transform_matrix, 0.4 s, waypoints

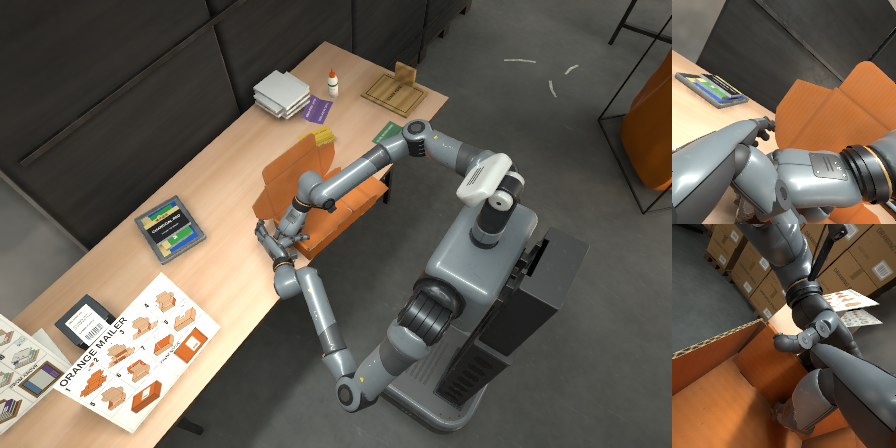R 589 109 924, 16 4 -99, 5 100 4, 20, tips 18 31 122, 25 66 124, 6 68 124, -14 66 121. L 605 112 990, 21 -94 -27, -98 -21 -2, 96, tips 17 34 108, 32 -128 109, 6 -128 111, -20 -128 107. Base. Camera 10 598 2237, 32 -40 -86, -82 -57 -4
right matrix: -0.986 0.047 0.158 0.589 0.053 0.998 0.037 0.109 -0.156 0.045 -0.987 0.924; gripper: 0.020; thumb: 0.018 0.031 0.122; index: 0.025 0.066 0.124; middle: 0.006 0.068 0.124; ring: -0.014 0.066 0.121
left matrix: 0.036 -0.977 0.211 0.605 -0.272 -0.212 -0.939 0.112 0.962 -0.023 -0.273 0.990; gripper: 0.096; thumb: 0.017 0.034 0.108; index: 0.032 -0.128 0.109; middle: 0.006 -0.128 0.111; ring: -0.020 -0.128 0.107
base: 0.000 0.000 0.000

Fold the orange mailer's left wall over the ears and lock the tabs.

right matrix: -0.986 0.046 0.162 0.589 0.054 0.998 0.040 0.109 -0.159 0.048 -0.986 0.927; gripper: 0.001; thumb: 0.018 0.042 0.119; index: 0.024 0.057 0.122; middle: 0.006 0.062 0.123; ring: -0.014 0.062 0.121
left matrix: 0.034 -0.978 0.208 0.605 -0.273 -0.209 -0.939 0.111 0.961 -0.025 -0.274 0.990; thumb: 0.016 0.035 0.108; index: 0.031 -0.126 0.110; ring: -0.020 -0.127 0.107
